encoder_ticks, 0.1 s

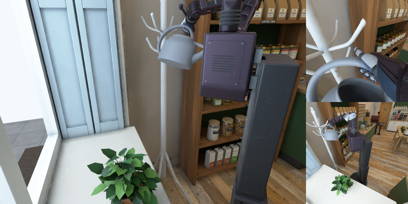R joints 26 136 -11 131 80 -74 151, 361 -423 624, 67 -10 -73, -18 -98 -3, 0, tips 55 80 67, 16 32 56, 5 33 53, -8 31 50, -18 32 50. Torso joints 913. Camera -22 705 657, 43 -82 -37, -89 -45 -2
2339,3592,1927,3541,2958,1201,3763,0,55,80,67,16,32,56,5,33,53,-8,31,50,-18,32,50,913

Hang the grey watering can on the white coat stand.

2341,3592,1928,3537,2967,1201,3757,0,54,80,67,17,33,53,5,35,51,-9,34,45,-17,33,48,913
